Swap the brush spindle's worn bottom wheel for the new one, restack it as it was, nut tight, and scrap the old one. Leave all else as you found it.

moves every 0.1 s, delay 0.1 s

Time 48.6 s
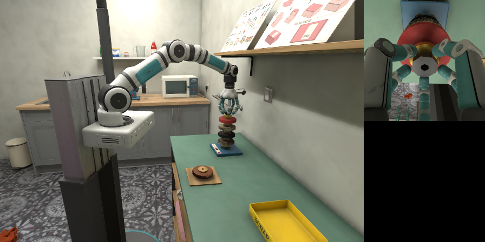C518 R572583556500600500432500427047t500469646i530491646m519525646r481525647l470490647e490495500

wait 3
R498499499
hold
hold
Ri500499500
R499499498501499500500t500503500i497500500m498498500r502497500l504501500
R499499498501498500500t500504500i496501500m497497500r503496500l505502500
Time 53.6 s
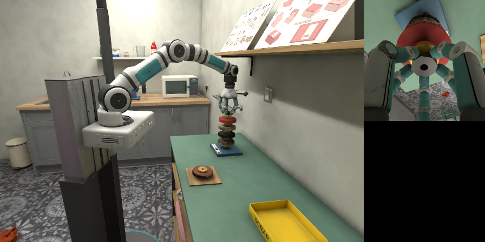C518 R572583556500600500405500467037t500473646i527492647m516521646r484521647l474493647e490494500

R499499499500552500500t500497500i503499500m502503500r498502500l498497500
R498499499500554500500t500497500r498502499l498497499
R498499499500554500500i501499500
R498498499500554500500r499500500
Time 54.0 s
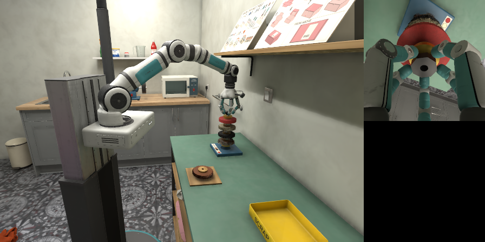C518 R572583556500600500407500538042t500471646i529491646m517523646r483523646l472491647e490494500

R499498499500554500500
R499499499500554500500i501500500r499501500l499500500
R498499499500554500500t500499500m500501500r499502500
R498499499500554500500m501501500
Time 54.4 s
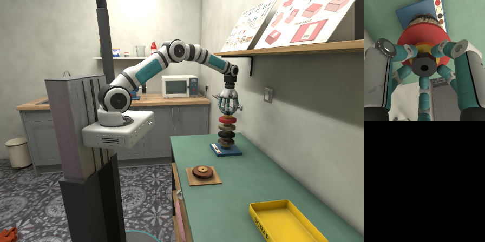C518 R572583556500600500462500592044t500470646i529491646m518524646r482523646l471490646e490494500

R498498499500554500500l499500501
R499499499500554500500i500499501
R499499499501554500500
R499499499501554500500
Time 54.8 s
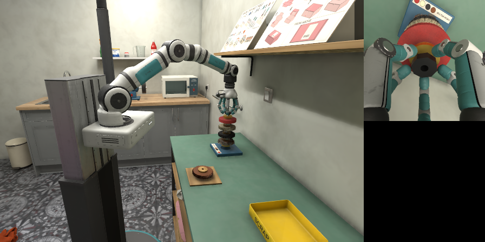C518 R572583556500600500539500592046t500469646i530491646m519525646r481525646l470490647e490494500

R499498499500554500500
R498498499500551500500
R498499499500532500500
R498499499500512500500
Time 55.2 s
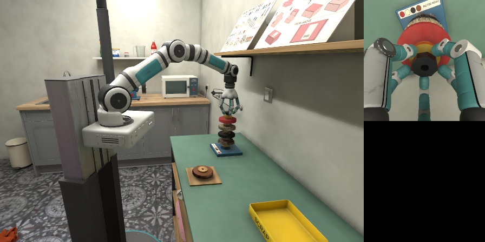C518 R572583556500600500592500538046t500469646i530490647m519525646r481525646l470490647e490494500

R499499499
hold
Ri498501500m499499501r501499501l502501500
R499499499500499500500t500504501i495502500m497497501r503497501l505502500
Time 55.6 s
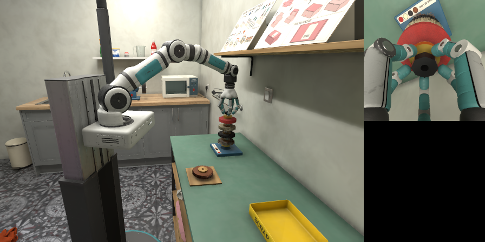C518 R572583556500600500596500528046t500469646i530490647m519525646r481525646l470490647e490495500

R499499499500497500500i495502500m497496500r503496500l505502500
R499499499500496500500t500504501i494502500m496495500r504495500l505502500
R498498499501493500500t500506500i494502500m496495500r504495500l506502500
R498498499500476500500t500501499i499500499m499499499r501499499
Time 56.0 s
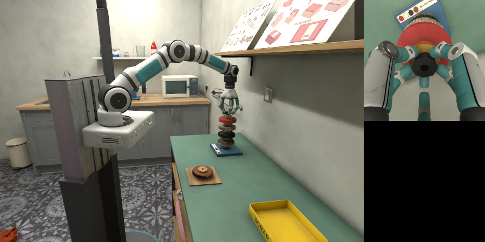C518 R572583556500600500595500531039t500472647i526492647m516522647r484522647l475492647e490495500

R499498499500457499500t500506497i492502496m496493496r506493496l508502496
R499498499500448499500t500514493i480506489m489483489r513483489l519506489
R498496499500446500500t500522488i470509481m483475482r519475482l528509481
R498495499500446500500t500523487i469510480m482474480r519474480l529510480
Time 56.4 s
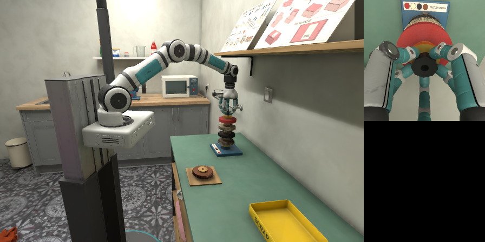C518 R572583556500600500559500581035t500474647i524492647m514521646r485521647l477493647e490494500

R499495499500446500500
R499495499500446499500t500522488m483474481
R499495499500445499500
R498495499500445500500
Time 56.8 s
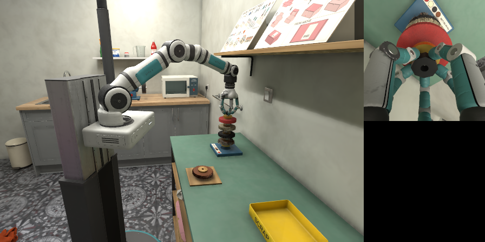C518 R572583556500600500484500599034t500475646i523492646m514520646r486521647l477493646e490494500

R498495499500446500500
R498495499500446500500
R498495499500446499500
R498495499500446499500
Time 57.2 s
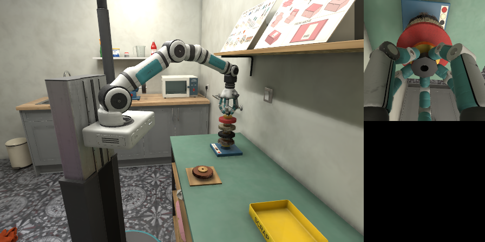C518 R572583556500600500424500565034t500475646i523492646m514520646r486521647l477493646e490494500

R498495499500446500500r517473480
R499495499500446500500
R499495499500449500500
R498495499500468499500
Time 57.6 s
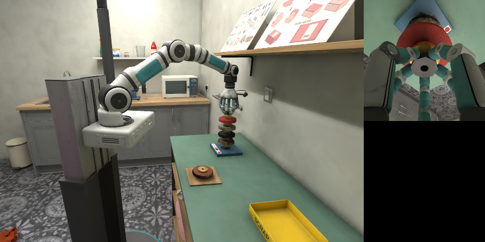C518 R573583556500600500402500482034t500475646i523492646m514520646r486521646l477493646e490494500

R498500499500488500500
hold
hold
Ri471511481m484474481
